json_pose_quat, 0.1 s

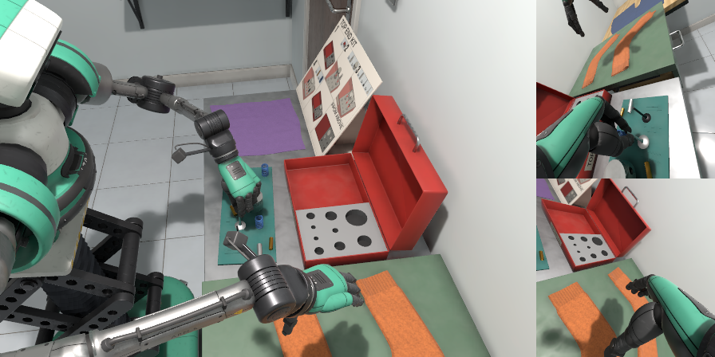R 544 -331 194, 0 0 -100, 87 50 0, 96, tips 15 -12 123, 21 106 124, 4 106 125, -13 107 122, -28 104 102. L 431 8 69, 0 0 -100, -49 87 0, 0, tips 15 -39 124, 16 -55 126, 6 -44 69, -10 -40 61, -21 -40 55. Base. Camera 448 -660 836, 6 71 -70, 99 -12 -3
{"right": {"position": [0.544, -0.331, 0.194], "rotation": [0.002, -0.500, -0.866, -0.002], "gripper": 0.096, "thumb": [0.015, -0.012, 0.123], "index": [0.021, 0.106, 0.124], "middle": [0.004, 0.106, 0.125], "ring": [-0.013, 0.107, 0.122], "little": [-0.028, 0.104, 0.102]}, "left": {"position": [0.431, 0.008, 0.069], "rotation": [0.001, -0.256, 0.967, -0.002], "gripper": 0.000, "thumb": [0.015, -0.039, 0.124], "index": [0.016, -0.055, 0.126], "middle": [0.006, -0.044, 0.069], "ring": [-0.010, -0.040, 0.061], "little": [-0.021, -0.040, 0.055]}, "base": [0.000, 0.000, 0.000]}

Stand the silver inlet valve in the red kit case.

{"left": {"position": [0.438, 0.007, 0.111], "rotation": [-0.003, -0.260, 0.966, -0.001], "thumb": [0.015, -0.046, 0.122], "index": [0.017, -0.049, 0.124], "middle": [0.006, -0.044, 0.066], "ring": [-0.010, -0.041, 0.059], "little": [-0.021, -0.040, 0.053]}}
